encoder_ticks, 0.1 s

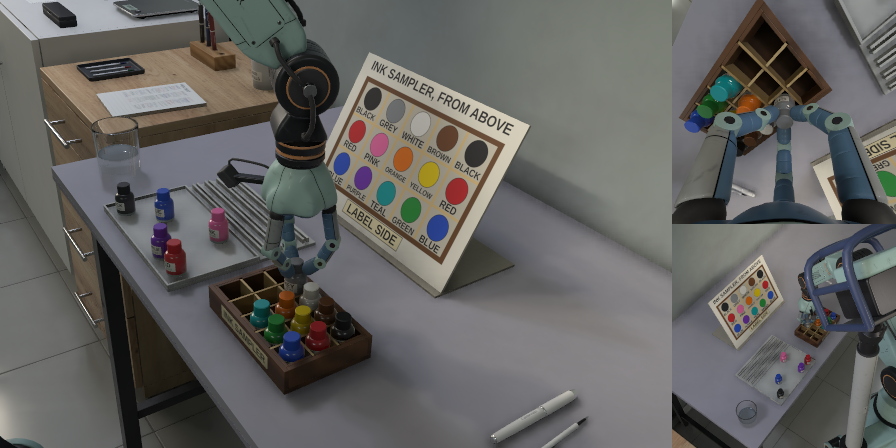R joints -5 42 92 -2 38 -39, 520 47 824, -1 -1 -100, 70 71 -1, 15, tips 0 -15 146, 14 8 146, -13 8 145. Torso joints 274. Base. Camera 479 -731 1343, 10 86 -51, 100 -9 4
1990,2531,3100,2028,2480,1606,15,0,-15,146,14,8,146,-13,8,145,274,0,0,2048

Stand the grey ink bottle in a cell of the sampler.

1990,2548,3098,2027,2464,1606,0,0,-4,140,-1,0,137,2,-1,137,274,0,0,2048
